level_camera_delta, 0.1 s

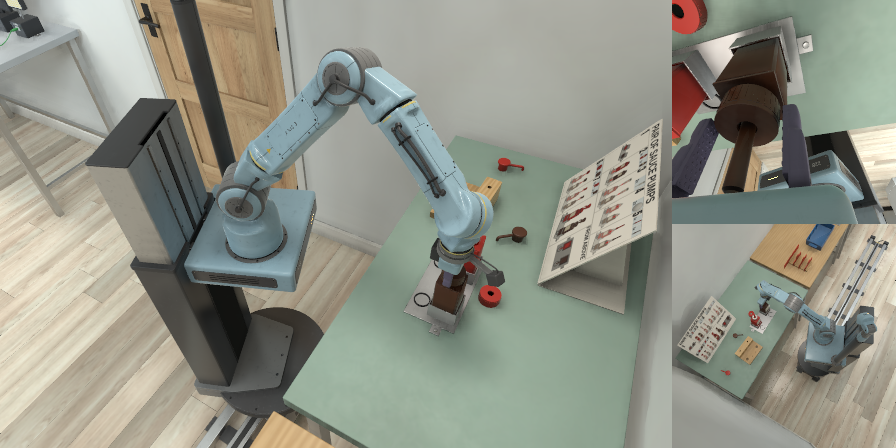R 201 771 578, 0 100 1, -52 0 -85, 60. Base. Camera 925, -3 72 70, 100 4 0

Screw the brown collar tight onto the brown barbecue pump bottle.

R508500497500466500500 B500500500
